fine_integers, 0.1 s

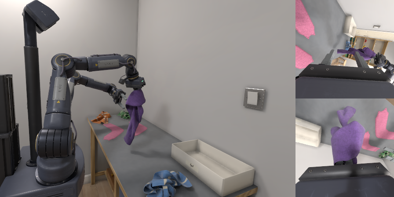R 493 7 1093, 39 18 -90, -47 88 -3, 4. L 502 301 1005, 24 -88 -42, 11 -40 91, 66. Base. Camera 94 -906 1231, 44 89 -14, 90 -44 4
49340,660,109301,-6686,26207,1131,372,50235,30052,100515,19884,2703,1683,6573,0,0,0

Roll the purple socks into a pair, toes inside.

51663,2837,109679,-6589,25406,1383,6,50225,30037,100526,19887,2699,1680,6573,4,-1,0
